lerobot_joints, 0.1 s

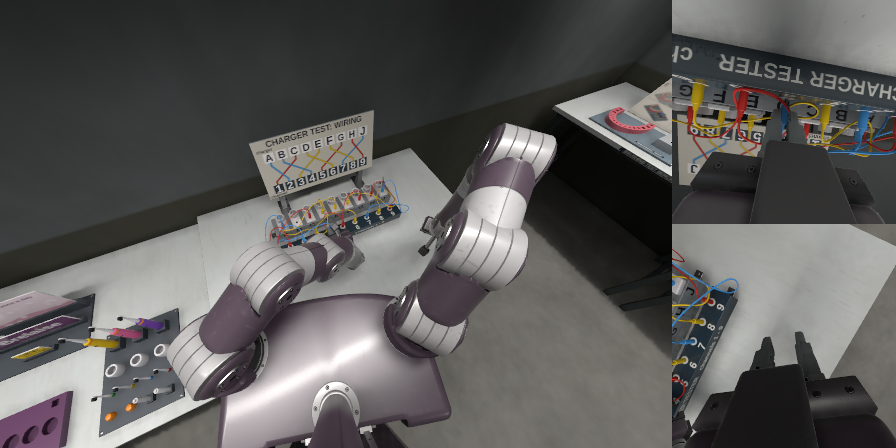R joints 37 28 34 115 0 -25 0, 366 -422 182, 37 -28 -89, -61 -80 0, 32. L joints -51 63 60 34 80 -54 153, 494 -67 75, 84 23 -50, -25 97 1, 11. Torso joints 842. Base. Camera 10 -13 904, 52 -8 -85, -15 -99 0
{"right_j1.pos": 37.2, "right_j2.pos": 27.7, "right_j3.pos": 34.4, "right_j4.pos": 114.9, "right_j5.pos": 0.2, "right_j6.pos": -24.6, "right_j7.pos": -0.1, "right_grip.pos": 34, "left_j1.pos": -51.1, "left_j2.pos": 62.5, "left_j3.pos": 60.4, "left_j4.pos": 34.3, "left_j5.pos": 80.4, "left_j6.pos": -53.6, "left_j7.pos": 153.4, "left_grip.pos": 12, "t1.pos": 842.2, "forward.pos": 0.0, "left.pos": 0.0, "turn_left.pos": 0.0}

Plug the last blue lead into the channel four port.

{"right_j1.pos": 37.2, "right_j2.pos": 27.7, "right_j3.pos": 34.4, "right_j4.pos": 114.9, "right_j5.pos": 0.2, "right_j6.pos": -24.6, "right_j7.pos": -0.2, "right_grip.pos": 34, "left_j1.pos": -51.0, "left_j2.pos": 63.9, "left_j3.pos": 59.8, "left_j4.pos": 33.6, "left_j5.pos": 80.3, "left_j6.pos": -53.6, "left_j7.pos": 153.4, "left_grip.pos": 0, "t1.pos": 842.2, "forward.pos": 0.0, "left.pos": 0.0, "turn_left.pos": 0.0}
